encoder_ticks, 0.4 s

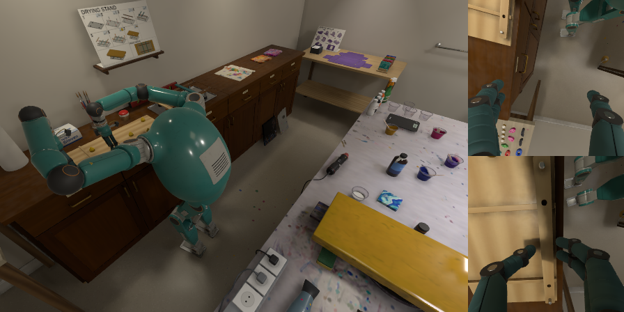R joints 122 15 -69 82 96 -95 -75, 394 158 196, 0 0 -100, -98 19 0, 31, tips 0 -25 146, 12 23 147, -12 24 147. L joints 97 132 -46 121 -53 105 -155, 276 425 343, 1 0 -100, -100 0 -1, 126, tips 0 75 145, 12 -74 146, -12 -74 147. Torso joints 408. Base. Camera -670 686 1007, 35 -65 -67, -88 -48 0
3439,2214,1263,2979,3142,962,1196,31,0,-25,146,12,23,147,-12,24,147,3152,3550,1522,3430,1450,3238,281,126,0,75,145,12,-74,146,-12,-74,147,408,0,0,2048

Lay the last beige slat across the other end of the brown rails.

3413,2216,1235,3001,3122,999,1205,31,0,-25,146,12,23,147,-12,23,146,3151,3550,1520,3431,1449,3236,281,126,0,75,145,12,-74,147,-12,-74,147,409,0,0,2048
